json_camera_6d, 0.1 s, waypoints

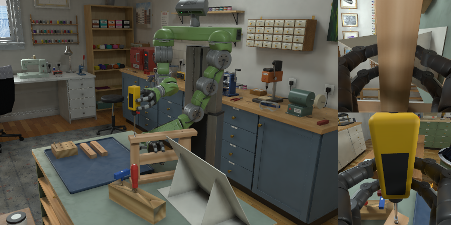R -157 -42 1383, -64 36 -68, -76 -19 62, 34, tips 19 -24 145, 18 26 145, -18 26 145, -18 -24 145. L -48 214 1507, 29 26 -92, -2 96 27, 42, tips 18 31 144, 18 -27 144, -18 -27 144, -18 31 144. Base. Camera 747, 2 -96 -28
{"right": {"position": [-0.157, -0.042, 1.383], "rotation": [-0.089, -0.914, -0.397, -0.763, -0.194, 0.617], "gripper": 0.034, "thumb": [0.019, -0.024, 0.145], "index": [0.018, 0.026, 0.145], "middle": [-0.018, 0.026, 0.145], "ring": [-0.018, -0.024, 0.145]}, "left": {"position": [-0.048, 0.214, 1.507], "rotation": [-0.958, 0.058, -0.280, -0.020, 0.963, 0.268], "gripper": 0.042, "thumb": [0.018, 0.031, 0.144], "index": [0.018, -0.027, 0.144], "middle": [-0.018, -0.027, 0.144], "ring": [-0.018, 0.031, 0.144]}, "base": [0.000, 0.000, 0.000]}

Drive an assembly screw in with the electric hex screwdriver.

{"right": {"position": [-0.158, -0.034, 1.386], "rotation": [-0.095, -0.910, -0.404, -0.753, -0.199, 0.627], "gripper": 0.020, "thumb": [0.019, 0.020, 0.118], "index": [0.018, -0.033, 0.094], "middle": [-0.018, -0.034, 0.094], "ring": [-0.018, 0.034, 0.099]}, "left": {"position": [-0.047, 0.217, 1.508], "rotation": [-0.958, 0.058, -0.281, -0.020, 0.964, 0.267], "gripper": 0.028, "thumb": [0.018, -0.018, 0.117], "index": [0.021, 0.031, 0.100], "middle": [-0.016, 0.031, 0.100], "ring": [-0.015, -0.032, 0.102]}, "base": [0.000, 0.000, 0.000]}
